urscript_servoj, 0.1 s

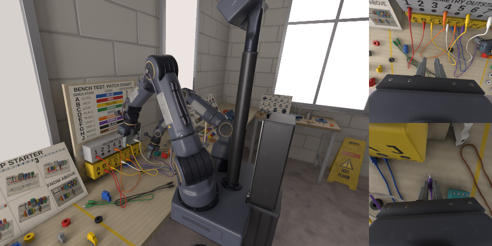R joints 5 64 -4 81 -35 15 11, 624 -212 22, 36 7 -93, 19 -98 0, 11. L joints -40 37 -25 96 -13 42 27, 518 76 262, 26 0 -96, 0 -100 0, 21. Torso joints 583. Base. Camera -167 678 679, 47 -82 -32, -86 -51 4
servoj([0.0896, 1.1194, -0.0758, 1.4056, -0.6142, 0.2546, 0.1999]) # right
rq_move(230) # right
servoj([-0.6973, 0.6429, -0.4416, 1.6842, -0.2283, 0.7299, 0.4633]) # left
rq_move(207) # left
set_torso([0.583])
set_base([0.000, 0.000, 0.0000])

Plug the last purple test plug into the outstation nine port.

servoj([0.0732, 1.0196, -0.0534, 1.4518, -0.5986, 0.3169, 0.1905]) # right
rq_move(255) # right
servoj([-0.6987, 0.6413, -0.4423, 1.6865, -0.2289, 0.7290, 0.4643]) # left
set_base([0.000, 0.000, 0.0001])
